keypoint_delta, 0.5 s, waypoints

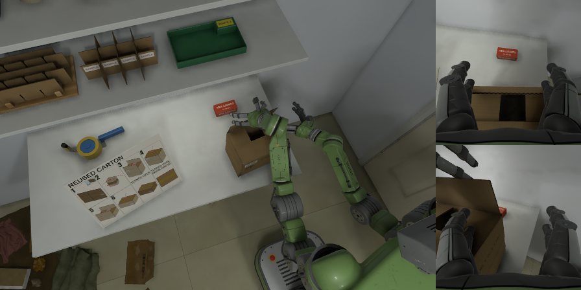R 323 1124 667, -68 22 70, 72 1 70, 126, tips 18 -74 146, 18 74 147, -18 74 147, -18 -75 146. L 145 1055 642, -29 70 65, 91 -1 42, 126, tips 18 74 146, 18 -74 147, -18 -74 147, -18 74 147. Base. Camera 1335, 1 91 42, 100 -1 0

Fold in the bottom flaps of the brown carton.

R513463481495463501493460503t500499500i500500500m500500500r500503502 L515525470503509492503508492t500501500i500500500m500500500r500500499 B500500500
